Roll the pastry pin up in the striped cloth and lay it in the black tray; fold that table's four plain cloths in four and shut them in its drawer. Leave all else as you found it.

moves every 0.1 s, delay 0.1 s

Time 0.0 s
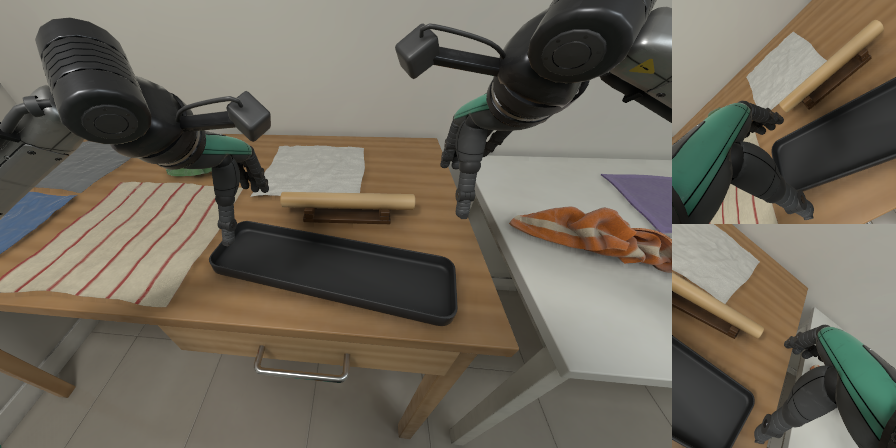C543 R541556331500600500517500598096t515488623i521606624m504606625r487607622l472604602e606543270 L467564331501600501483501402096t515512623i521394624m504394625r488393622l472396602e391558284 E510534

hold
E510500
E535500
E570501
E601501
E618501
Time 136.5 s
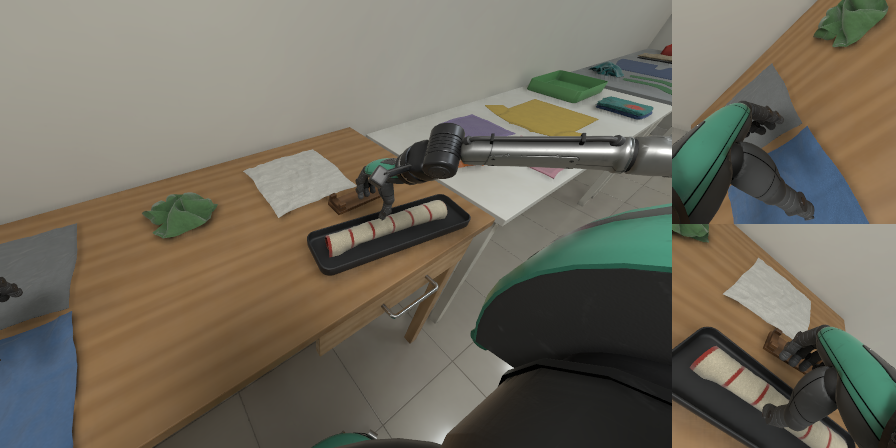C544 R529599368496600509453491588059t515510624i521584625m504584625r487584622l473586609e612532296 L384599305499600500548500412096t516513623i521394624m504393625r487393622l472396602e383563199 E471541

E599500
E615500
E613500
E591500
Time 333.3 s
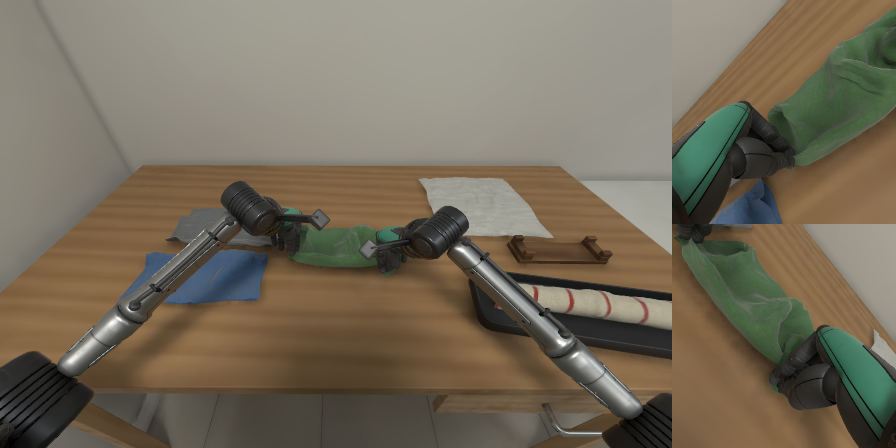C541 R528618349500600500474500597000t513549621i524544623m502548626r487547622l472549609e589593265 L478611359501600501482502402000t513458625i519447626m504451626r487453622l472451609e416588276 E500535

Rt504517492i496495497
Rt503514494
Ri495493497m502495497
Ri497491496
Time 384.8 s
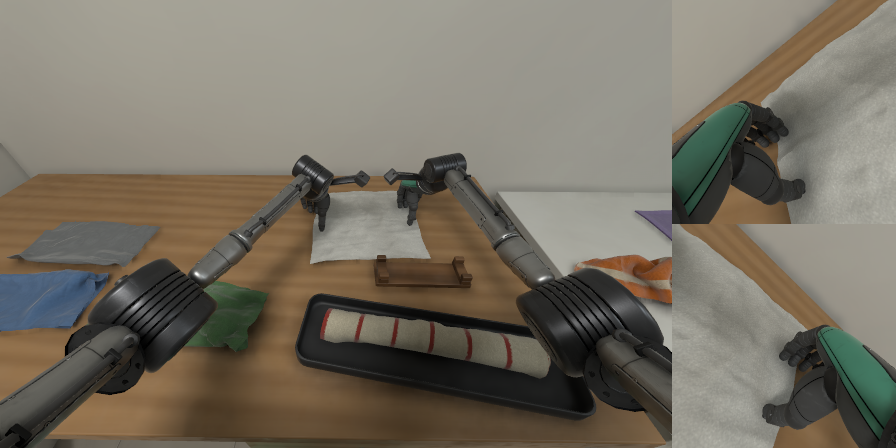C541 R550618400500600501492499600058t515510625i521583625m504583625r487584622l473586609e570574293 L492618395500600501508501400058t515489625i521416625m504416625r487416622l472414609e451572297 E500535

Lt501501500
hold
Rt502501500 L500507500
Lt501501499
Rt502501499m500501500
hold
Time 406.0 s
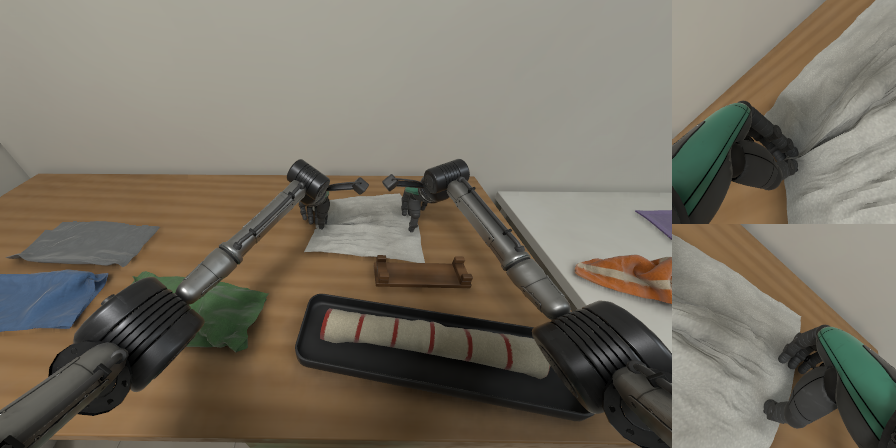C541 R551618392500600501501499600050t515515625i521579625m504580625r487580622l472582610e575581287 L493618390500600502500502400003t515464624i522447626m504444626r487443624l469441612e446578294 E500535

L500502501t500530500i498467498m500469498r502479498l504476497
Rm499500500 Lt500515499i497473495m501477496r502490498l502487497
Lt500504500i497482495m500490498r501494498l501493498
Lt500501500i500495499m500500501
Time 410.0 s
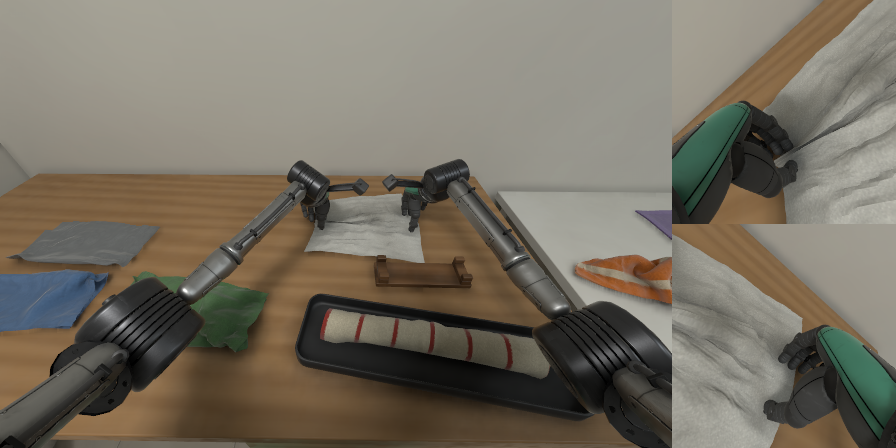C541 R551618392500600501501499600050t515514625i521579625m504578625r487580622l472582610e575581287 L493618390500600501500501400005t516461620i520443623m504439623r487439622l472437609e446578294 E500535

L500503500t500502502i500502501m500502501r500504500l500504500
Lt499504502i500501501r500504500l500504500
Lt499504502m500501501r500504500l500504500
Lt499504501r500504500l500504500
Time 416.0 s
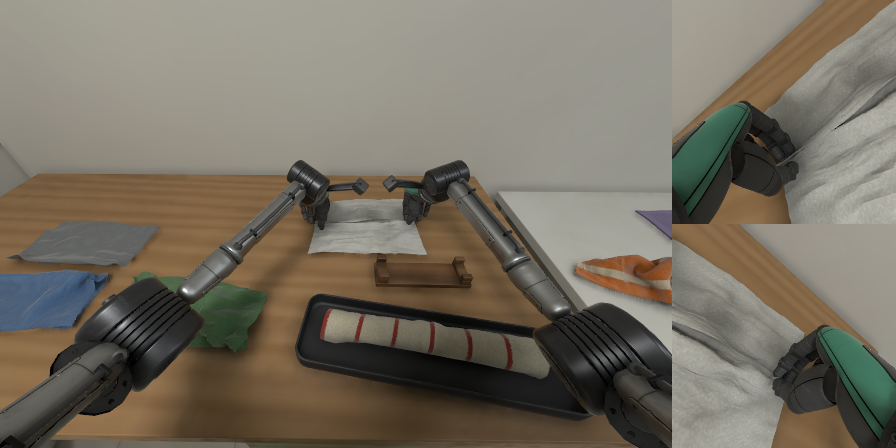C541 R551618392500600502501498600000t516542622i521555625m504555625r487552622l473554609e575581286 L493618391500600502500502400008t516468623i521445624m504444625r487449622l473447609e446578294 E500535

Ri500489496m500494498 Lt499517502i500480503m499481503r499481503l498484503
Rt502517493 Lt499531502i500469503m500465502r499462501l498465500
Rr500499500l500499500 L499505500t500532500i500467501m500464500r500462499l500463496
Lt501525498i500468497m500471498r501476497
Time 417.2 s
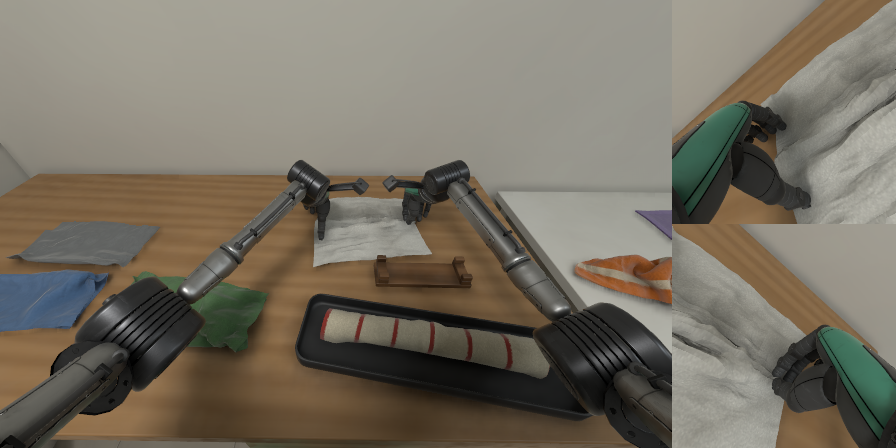C541 R551618392500600502501498600000t516542623i522555625m504555625r487550622l473552609e575581287 L493618391500600501499501400077t515499625i521408626m504404625r487407622l472406607e446577294 E500535

Lt501489500r500502500l500501500
Lt501495500r500503500l500503501
L499505501t501499499i500500499m500501500r500504500l500503501
L499504501t501500499i500499499
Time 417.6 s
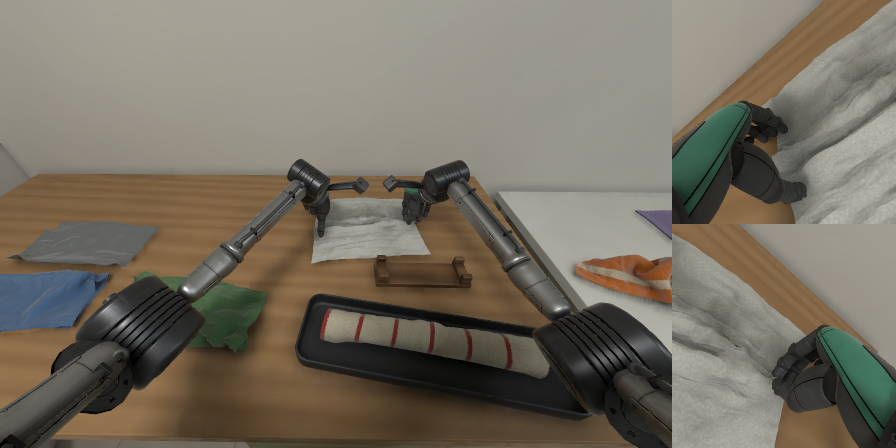C541 R551618392500600502501498600000t516542623i522555625m504555625r487550622l473552609e575581287 L493618390500600501499501400069t514493625i521411626m504407625r487410622l472409608e446577294 E500535

Lt501501500m500501500r500503500l500502501
Lt501499500i500501500m500503500r500504500l500504501
Lt501499500
Lt501500500
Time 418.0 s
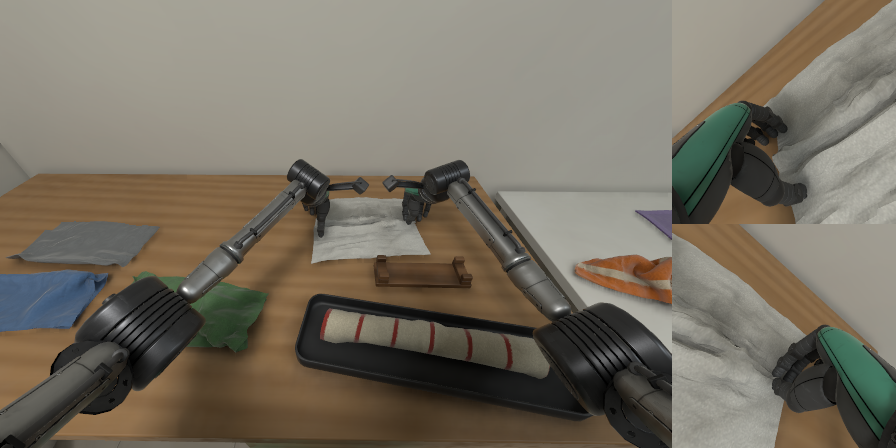C541 R551618392500600501501499600000t516542623i522555625m504555625r487550622l473552609e575581286 L493618391500600501499501400069t515494625i521411626m504409625r487415622l472413610e446577294 E500535

L500504500r500502500
hold
hold
Ll500501500
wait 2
L500504499
L499504497501500500500t500501500
L499504495
L498504494t500501500m500501500
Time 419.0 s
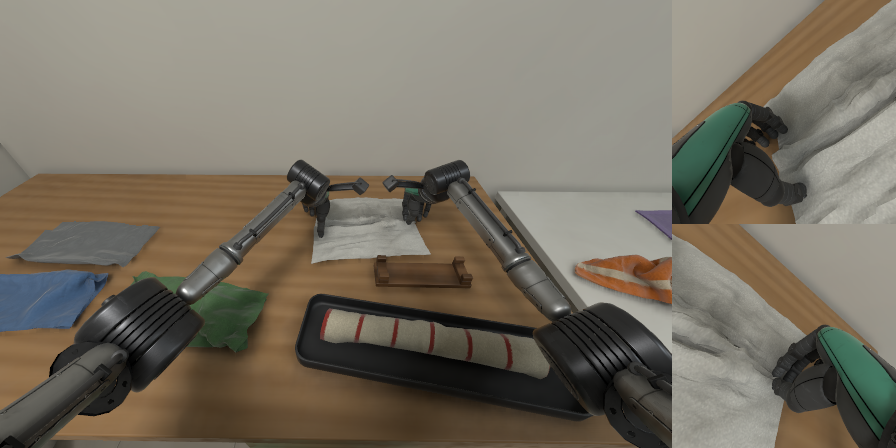C541 R551618392500600501501499600000t516542623i522555625m504555625r487550622l473552609e575581286 L493618390500600502499502400067t515493625i521411626m504410625r487416622l472414610e445579293 E500535

L498504494
L498503494
L498503494i500501500m500501500r500501500
L498503494
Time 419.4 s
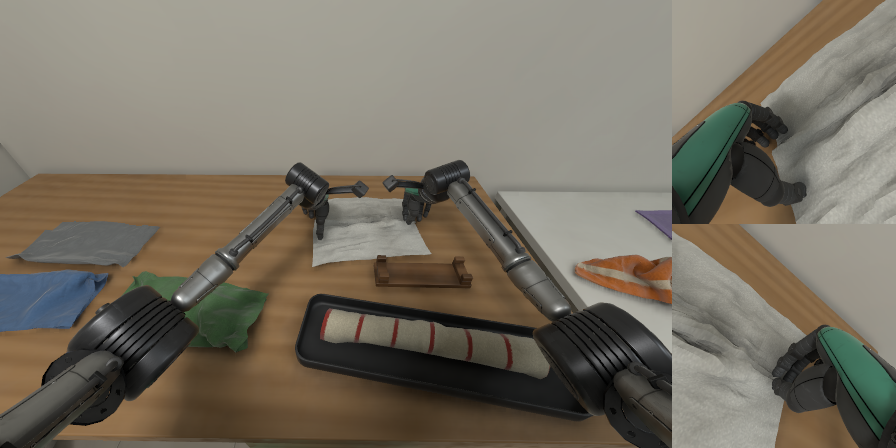C541 R551618392500600501501499600000t516542623i522555625m504555625r487550622l473552609e575581286 L492618387500600502499502400066t515493625i521412626m504411625r487416622l472414610e443580292 E500535

L498503494l500501500
L498504494t500501500
L498503494
L498503494t500501500
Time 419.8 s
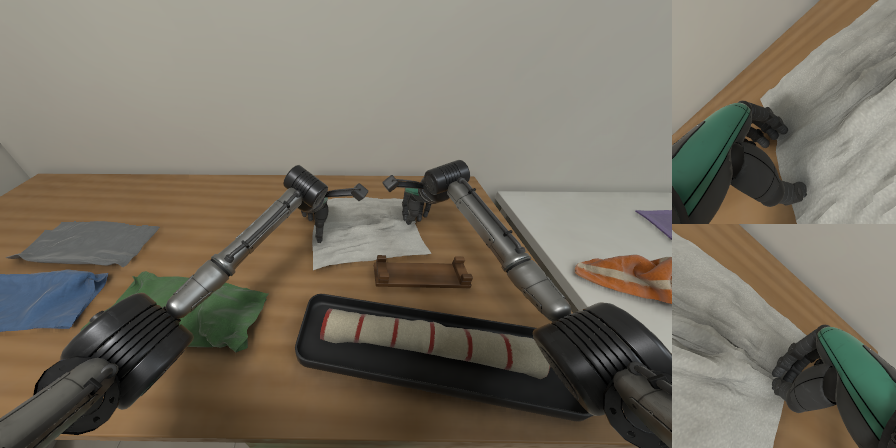C541 R551618392500600501501499600000t516542623i522555625m504555625r487550622l473552609e575581286 L492618385500600502499502400065t515492625i521412626m504411625r487417622l472415610e441582291 E500535

L498504494i500501500m500501500r500501500
L498504494t499508500i500495500m500496500r500490500l501492499
L498504495t499515499i500491500m500491500r500486500l501489497
Lt499517499m500492500
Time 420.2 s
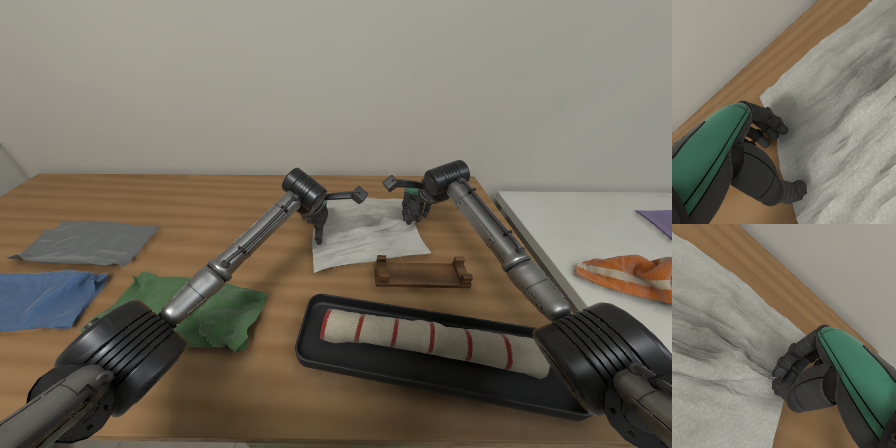C541 R550618392500600501501499600000t516542623i522555625m504555625r487550622l473552609e575581286 L491618382500600502499502400069t516494625i521410626m504409625r487411622l473411609e440584289 E500535

Lt498515498r500494499l500495498
Lt497510498l499497499
hold
L500500501500501500500t499493501i500504500m500506500r500505500l500508503
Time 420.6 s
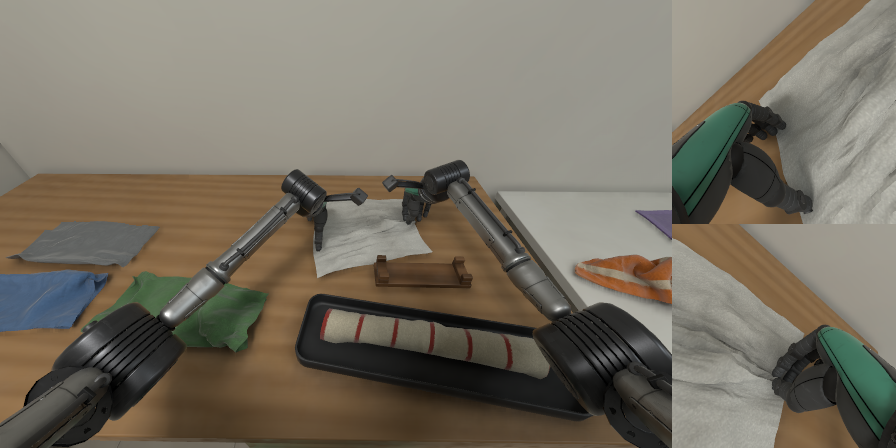C541 R550618392500600501501499600000t516542623i522555625m504555625r487550622l473552609e575581286 L491618382500600502499502400090t515509623i521404626m504404625r487402621l472403606e440584289 E500535

L499499500500503500500t500485501i500510500m500511500r500511500l500510503
L498498500500505500500t500485501i500510500m500512500r500513500l500509502
L498495500500507500500t500488500i500510500m500512500r500512500l500509500
L499493500499509500500t500488500i500510500m500512500r500512500l500511500
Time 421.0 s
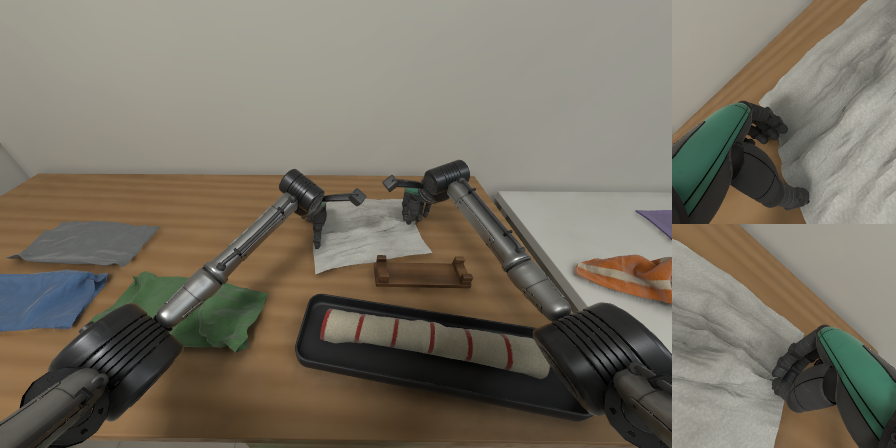C541 R551618392500600501501499600000t516542623i522555625m504555625r487550622l473552609e575581286 L491617382500600502494502400066t515495624i521414626m504415625r487414621l472414609e438584289 E500535

L498492500499511500500t500489500i500510500m500505500r500505500l500506500
L498493500499513500500t500490500i500504500m500505500r500505500l500504500
L499494500500514500500t500497500i500504500r500503500
L500497501500515500500t500497500
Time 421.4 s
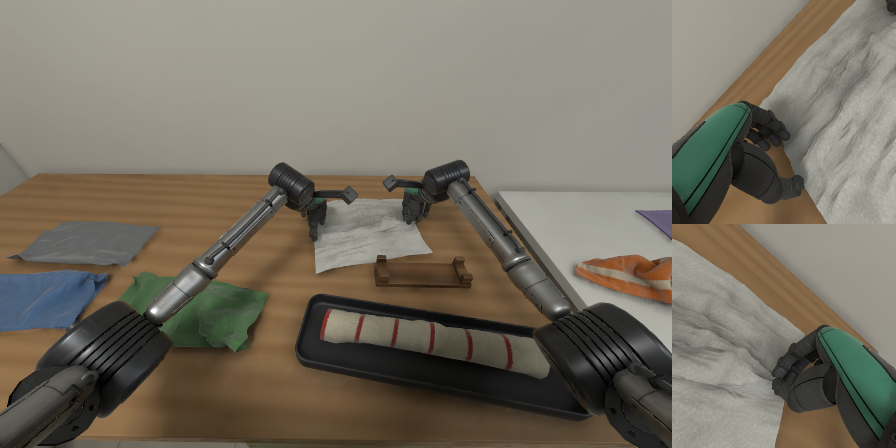C541 R551618392500600501501499600000t516542623i522555625m504555625r487550622l473552609e575581286 L490614381500600501477501403044t515483624i521423626m504425625r487423622l472422609e435583290 E500535

L500499501500515500500t500494499i500507499m500502500
L500499500500515499500t500499500i500501500m499500500
L499499500500515499500t499500500
L499499500500515500500t500501500i500498500m500499500
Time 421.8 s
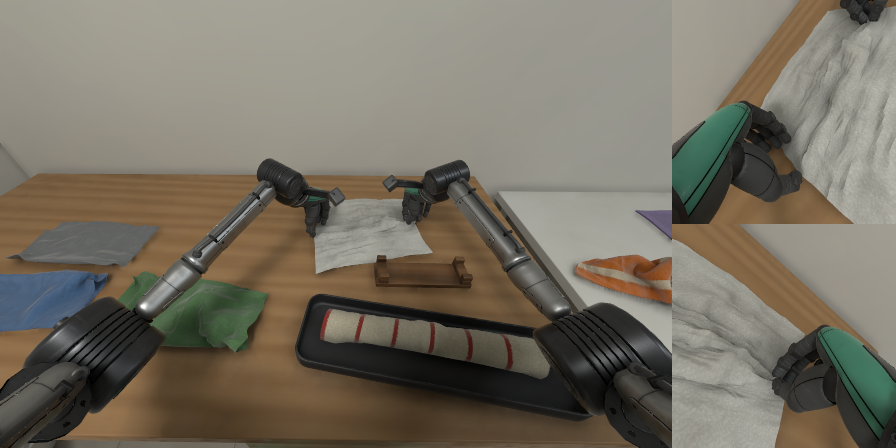C541 R551618392500600501501499600000t516542623i522555625m504555625r487550622l473552609e575581286 L490613381501600501457501410037t515480624i521427626m504427625r487425622l472423609e433581290 E500535

L499499500500515500500
L499499500500515500500
L499499501499515500500
L500499501499515500500
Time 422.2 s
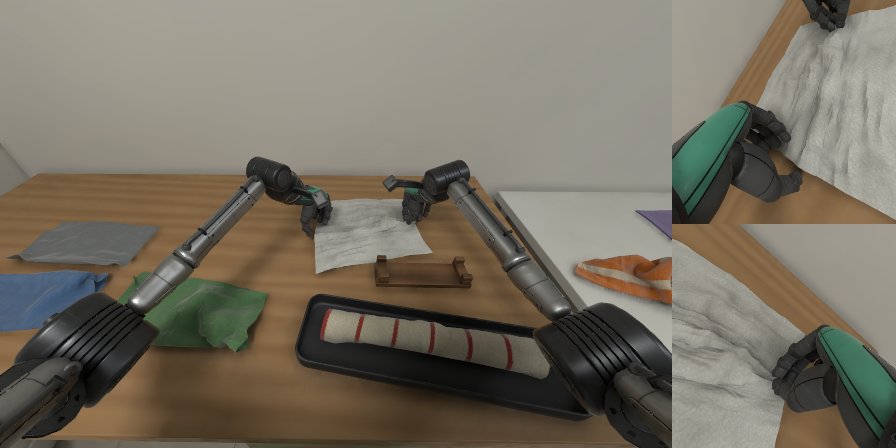C541 R551618392500600501501499600000t516542623i522555625m504555625r487550622l473552609e575581286 L490613381500600501438501422039t515480624i521426625m504426625r487425622l472423609e432579291 E500535

L500499500500515499500
L500499500500515500500
L499499500500515500500
L500499500500515500500
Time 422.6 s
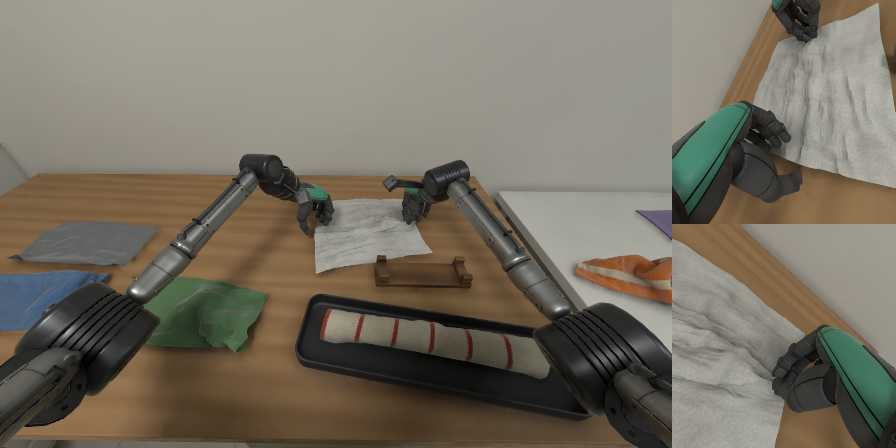C541 R551618392500600501501499600000t516542623i522555625m504555625r487550622l473552609e576581286 L490612381501600501422501437039t515480624i521426625m504426625r487425622l472423609e433576293 E500535

L499499501500515500500
L500499501499515500500
L500499501500514500500
L499499500500512500500
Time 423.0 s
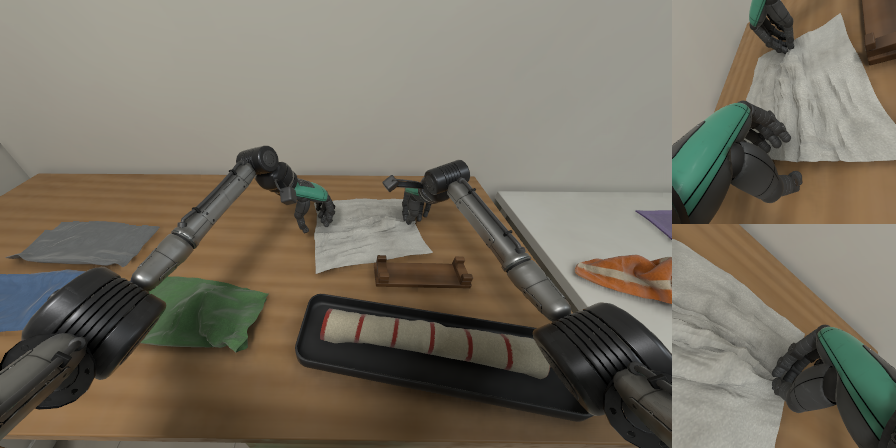C541 R551618392500600501501499600000t516542623i522555625m504555625r487550622l473552609e575581286 L490612381501600500410501456039t515480624i521426625m504426625r487425622l472423609e436572296 E500535

L499499500500510500500
L500499500500508500500
L500499501500506500500
L500500500499504500500
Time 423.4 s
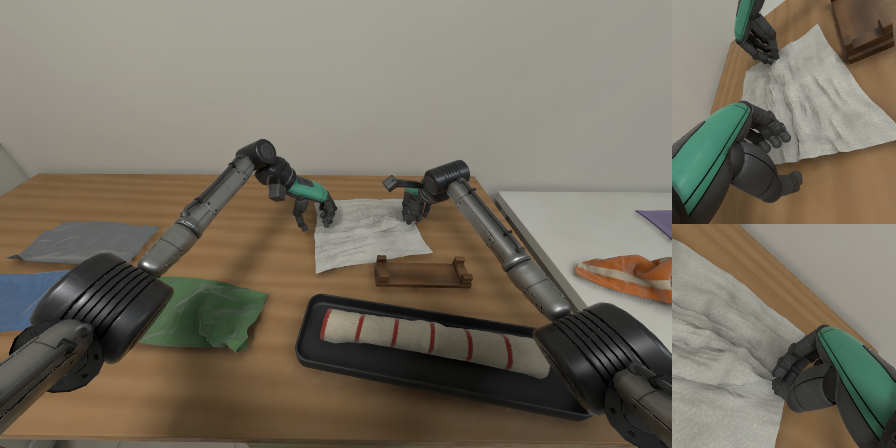C541 R551618392500600501501499600000t516542623i522555625m504555625r487550622l473552609e575581286 L489611381501600501405501469039t515480624i521426625m504426625r487425622l472423609e438569298 E500535

hold
hold
hold
L501503503
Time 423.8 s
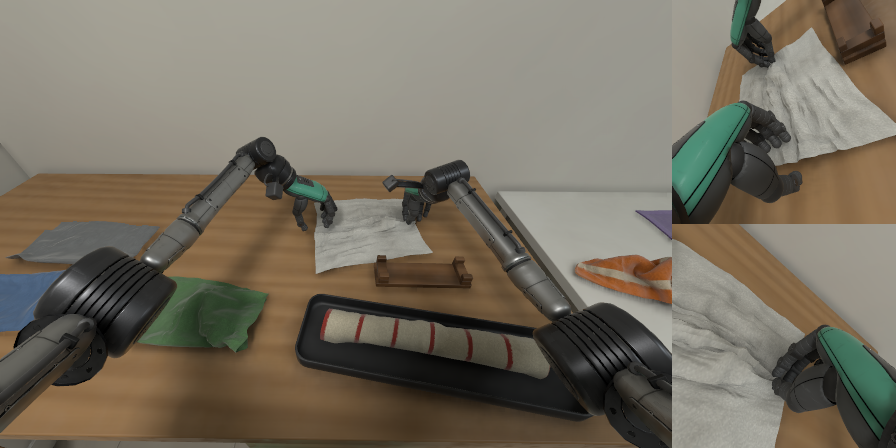C541 R551618392500600501501499600000t516542623i522555625m504555625r487550622l473552609e575581286 L489611381501600500404501471039t515480624i521426625m504426625r487425622l472423609e439569298 E500535

L503505506
L504508507
L504509506
L503509504501500500500
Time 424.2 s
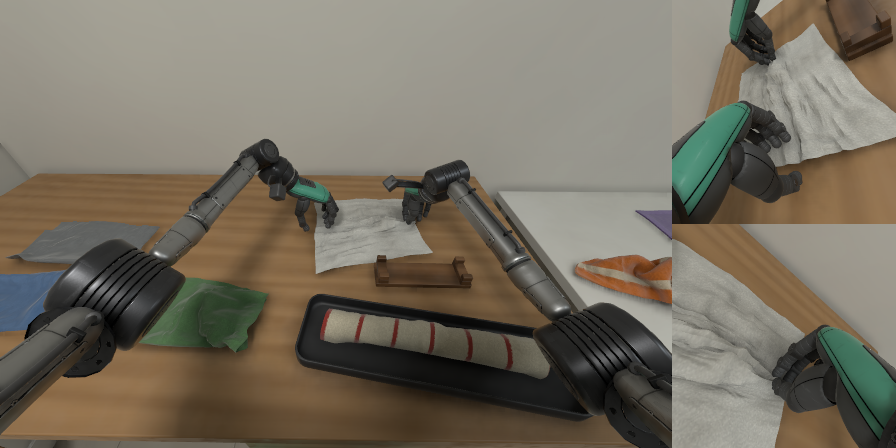C541 R551618392500600501501499600000t516542623i522555625m504555625r487550622l473552609e575581286 L491614383501600500404501471039t515480624i521426625m504426625r487425622l472423609e443566300 E500535

L501509502
hold
L500502501
hold
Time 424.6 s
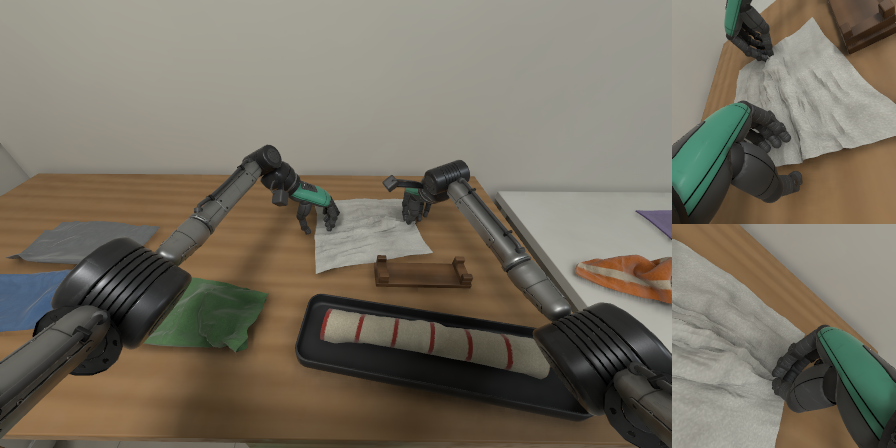C541 R551618392500600501501499600000t516542623i522555625m504555625r487550622l473552609e575581286 L491617383501600501404501471039t515480624i521426625m504426625r487425622l472423609e444566300 E500535

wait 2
L500502500
L500503500
L500504501
L500504501
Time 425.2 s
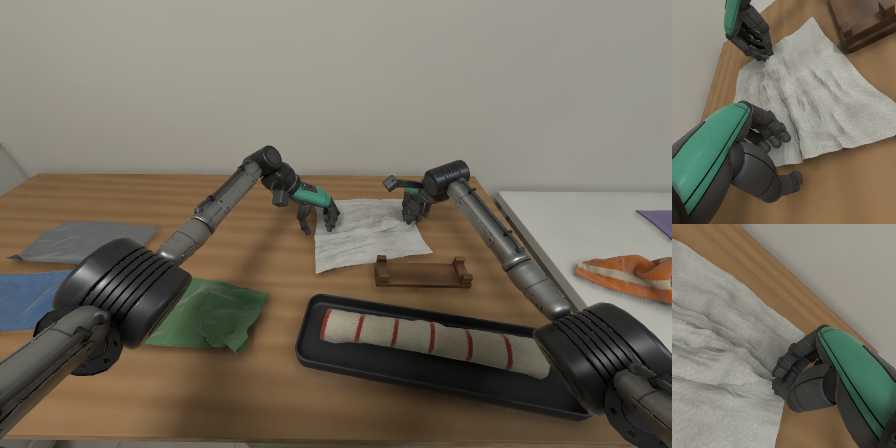C541 R551618392500600501501499600000t516542623i522555625m504555625r487550622l473552609e575581286 L491617383501600501404501471039t515480624i521426625m504426625r487425622l472423609e444566300 E500535

L500503500
L500504500
hold
Lt500501501i500499500
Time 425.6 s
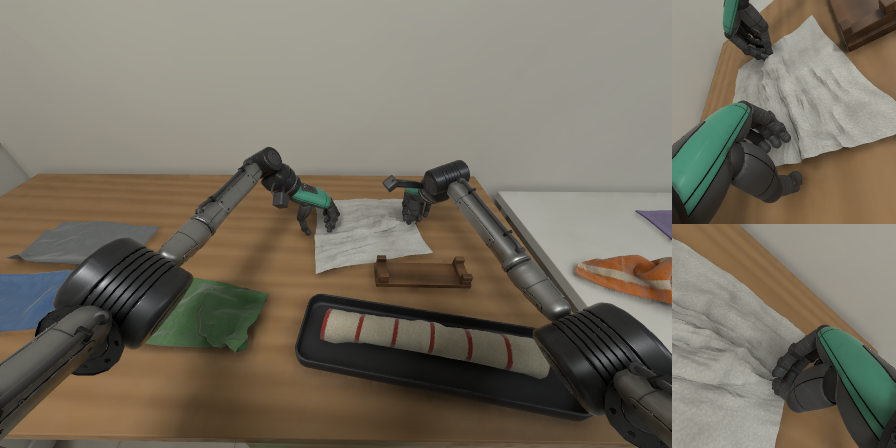C541 R551618392500600501501499600000t516542623i522555625m504555625r487550622l473552609e575581286 L491618384501600501404502471039t515480624i521427625m504426625r487425622l472423609e445566300 E500535

hold
L500505500
hold
L499505500
hold
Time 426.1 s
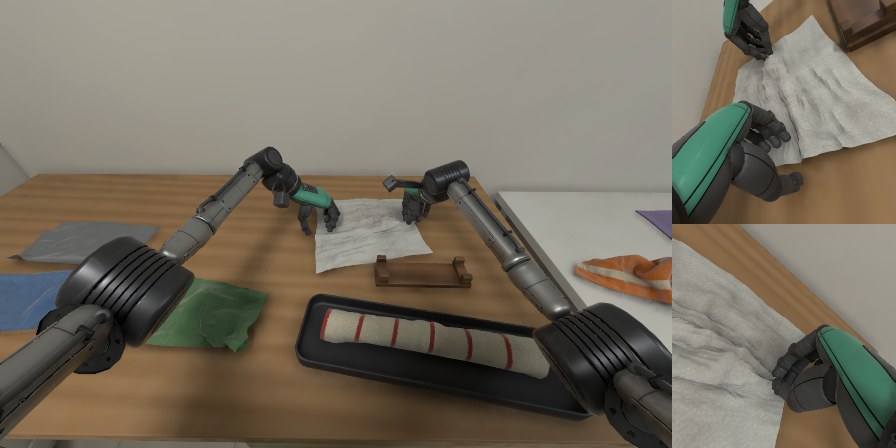C541 R551618392500600502501498600000t516542623i522555625m504555625r487550622l473552609e575581286 L491618384501600501404501471040t515480625i521426625m504426625r487425622l472423609e445566300 E500535

hold
R500501500
R499500500
R497498500500499499500
R495496500500498499500
R494495500500497500500t501517493i498488496m501494498
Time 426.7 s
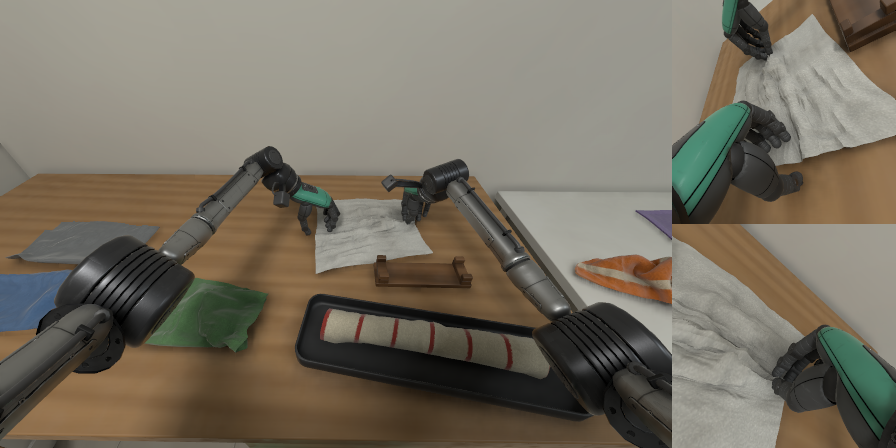C541 R549617391501600501499499600000t517543622i522555625m504554625r487550622l473552609e575581286 L491618384501600501404501471040t515481625i521426625m504426625r487425622l472423609e445566300 E500535

R493495500499497500500r500499500l500499500 Lt500500499
R493496499499497500500
R493497499500497500500t501517493i499487495m500495498 Lt499500500
R495498499l500499500
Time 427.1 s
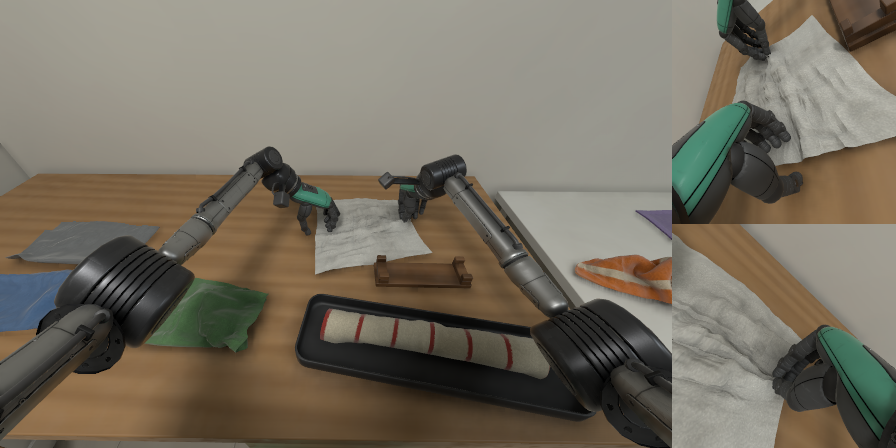C541 R547616391500600501495499600000t516543623i521555626m504553625r487549622l473551609e575581287 L491618384501600501404501471040t515481624i521426625m504426625r487425622l472423609e445566300 E500535

R496499499500499500500r500499500
Rt502518492
R499500501m501494497
Li500501500
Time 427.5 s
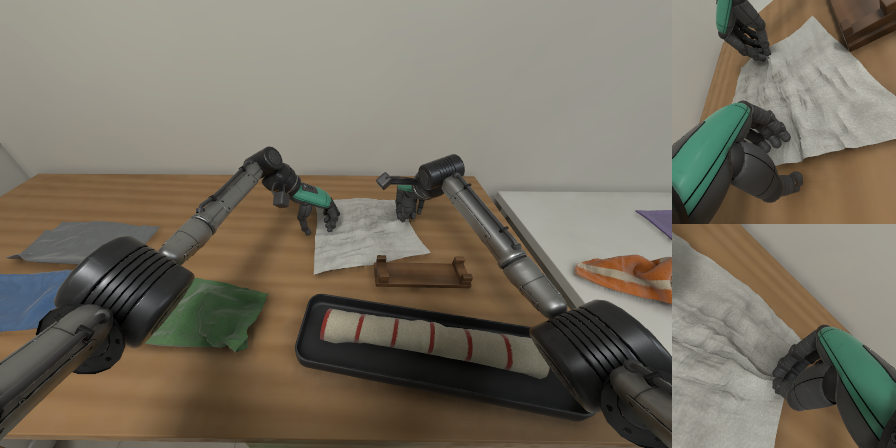C541 R546615391501600501494499600000t516543623i521555626m504553625r487548622l473551609e574581287 L491618384501600501404501471040t515481624i521426625m504426625r487425622l472423609e445566300 E500535

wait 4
R500501501
hold
hold
hold
Lt500495500i500505500m500505500r500506500l500506500
Lt500489500i500511500m500511500r500511500l500512500
L499504500t500488500i500512500m500512500r500512500l500512500
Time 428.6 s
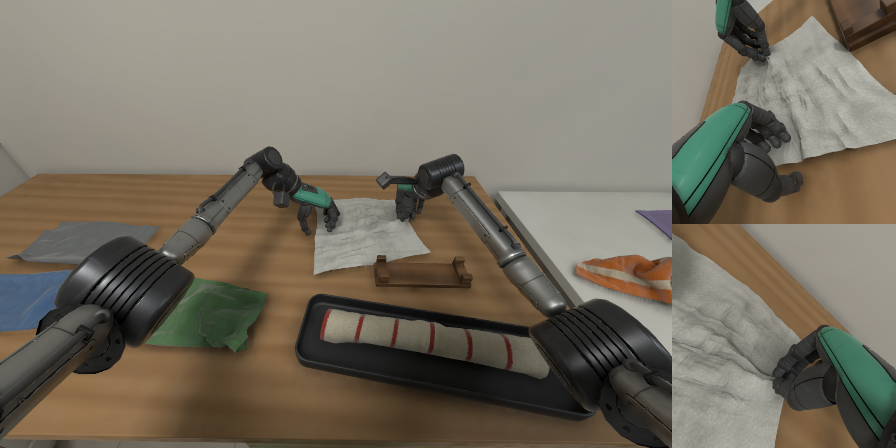C541 R546615391500600501494499600000t516543623i521555626m504553625r487548622l473550609e574581287 L491618384501600501404501471036t515480625i521429625m504429625r487428622l472427609e445566300 E500535

L500504500t500487500i500505500m500505500r500505500l500505500
Lt500493499i500504500m500504500r500504500l500503500
Lt500493499
L501504499t500492497i500505499m500503499r500507500l501506500
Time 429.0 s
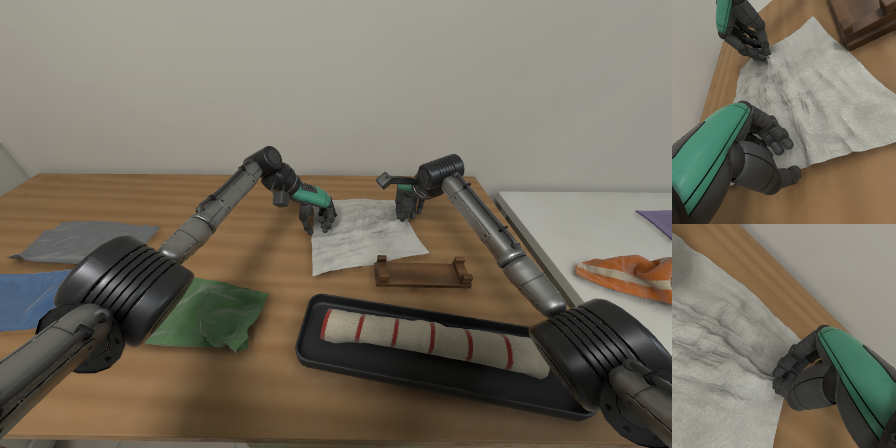C541 R546615391501600501494499600000t516543623i521555626m504553625r487548622l473550609e574581287 L491618384501600501404501471019t515472625i521438626m504438625r487438622l472436609e445566300 E500535

Lt501483495i500508497m500504498r500506500l501506500
Lt502479493i499510496m500505498r500505500
Lt501485495
L499502500t501492498i500505499l500501500
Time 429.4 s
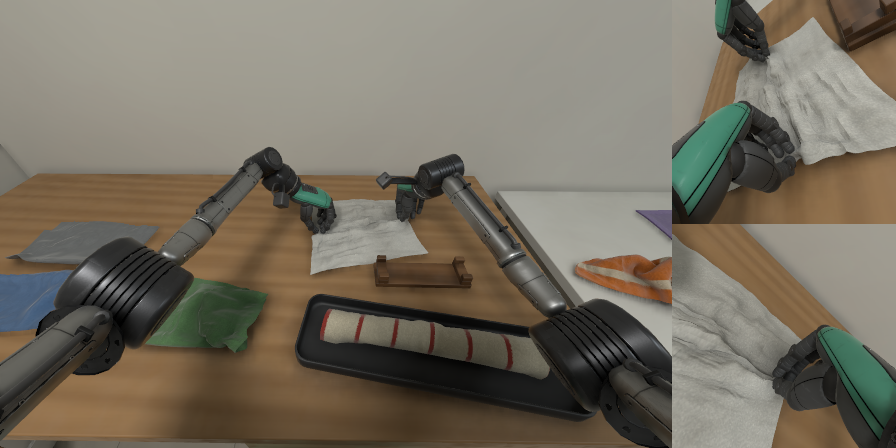C541 R546615391500600501494499600000t516543623i521555626m504553625r487548622l473550609e574581287 L491618383501600501404501471000t515458621i520444623m504442624r487444622l473442609e444566299 E500535

L499503500t501494498i500505499r500501500l500501500
Lt501497499i500504499m500501500r500502500l500502500
L499504499t500499500i500503500m500500501l500502500
Lt500502501i500502500
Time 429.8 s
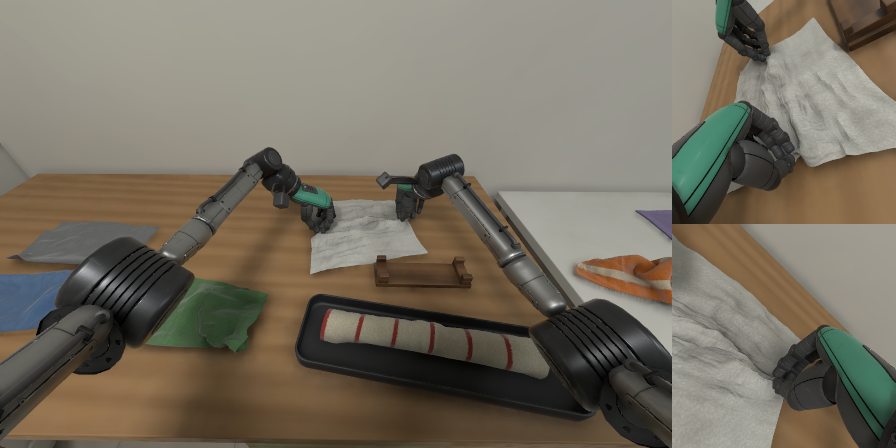C541 R546615391500600501494499600000t516543623i521555626m504553625r487548622l473550609e574581287 L491618384502600501404502471000t515459622i521444624m504444623r487446622l473444609e445566299 E500535

Lt500503501i500501500r500501500l500501500
Lr500501500l500501500
Lt500503501i500499501l500501500
Lm500499501r500501500
Lt500503501
Ll500501500
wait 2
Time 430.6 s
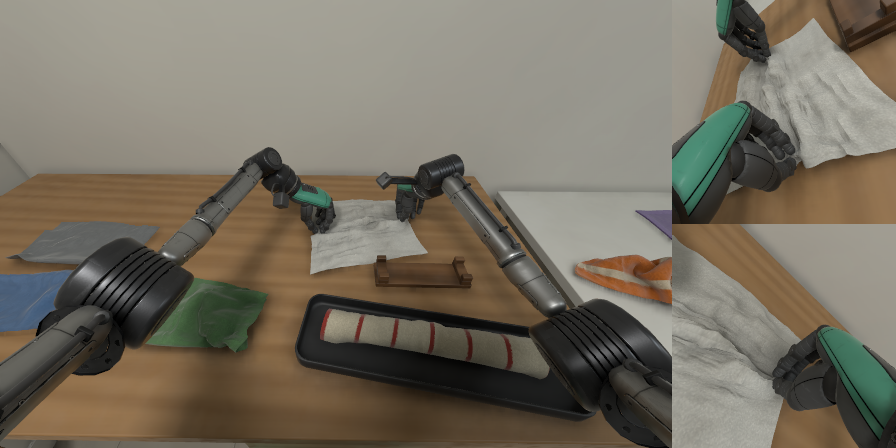C541 R546615391500600501494499600000t516543623i521555626m504553625r487548622l473550609e574581287 L491618384502600501404502471003t515463623i521445625m504443625r487448622l472446609e444566300 E500535

Lt500502501
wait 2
L499504500t501497499i500502500m500501500r500501500
L499503500t502488496i500506498m500504499
Lt503480492i499511496m500506498
Lt503479491i499511495m500506497l500501500
L499502499i499512495m500504498r500501500
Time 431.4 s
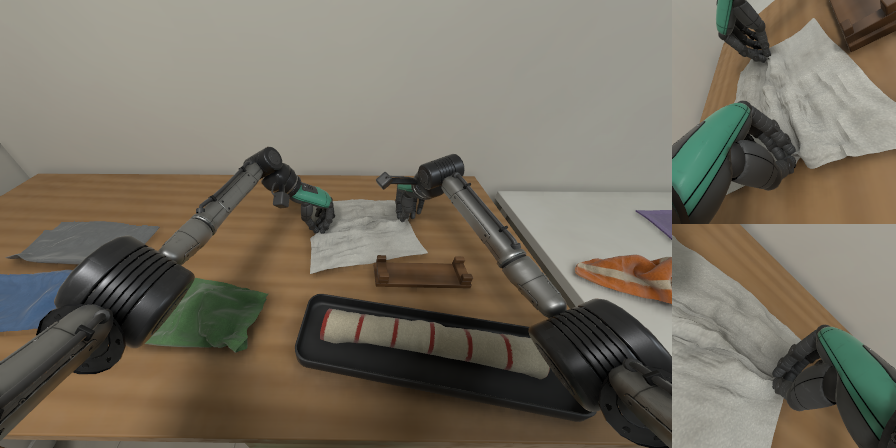C541 R546615391500600501494499600000t516543623i521555626m504553625r487548622l473550609e574581287 L491618384502600501404502471000t515460623i520446625m504448623r487449622l472446609e445566300 E500535

Lt503480491l500502500
Li500514495r500501500
Lr500501500
Lt503481492m500502500
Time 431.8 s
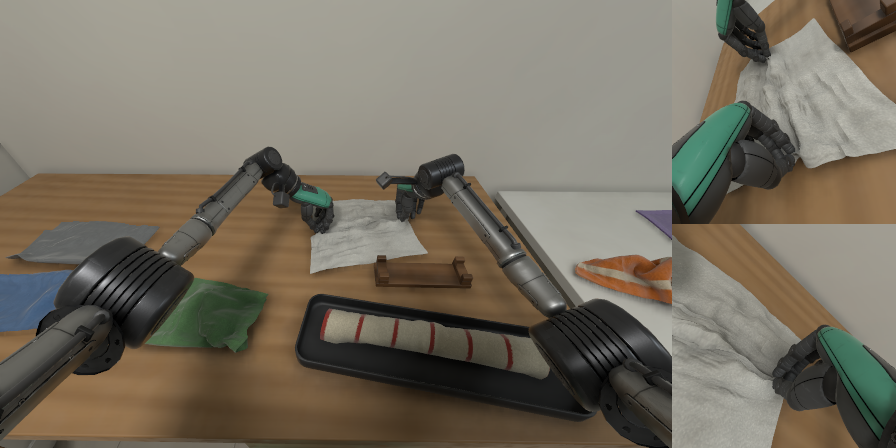C541 R546615391500600501494499600000t516543623i521555626m504553625r487548622l473550609e574581287 L491618384502600501404502471000t515457622i521445625m504450622r487450622l472448609e445566299 E500535

L499503499r500501500
Lt503482492i498515494r500501500l500501500
Lr500501500
L500502499t503482492m500503499r500501500
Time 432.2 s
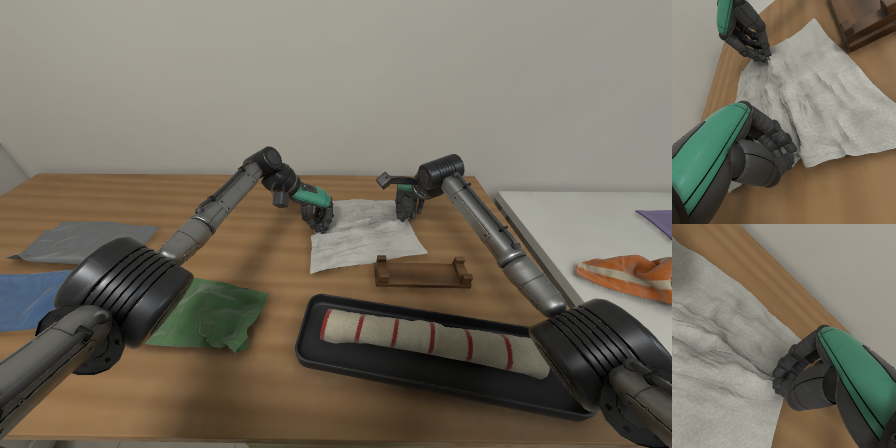C541 R546615391500600501494499600000t516543623i521555626m504553625r487548622l473550609e574581287 L491618384502600501404502471000t515453621i522448625m504450623r487451622l472449609e444566299 E500535

hold
Ll500501500
Lr500501500
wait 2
R500499500500499500500 L499500499
R500498499 L499498499
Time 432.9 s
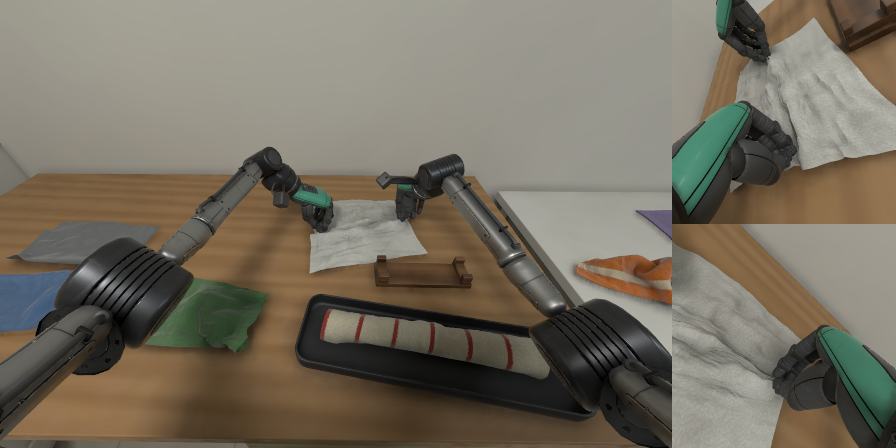C541 R545615391500600501493499600000t516543623i521555626m504553625r487548622l473550609e574581287 L491618383501600501404502471000t514451620i522448625m503450624r487453622l472450609e444566299 E500535

R500496499 L500496499i497513495
R500496498 L500494499500500501500
R500495498500500501500 L500493499m501504498
R500495498 L500492500t504486494i500514494m501505498
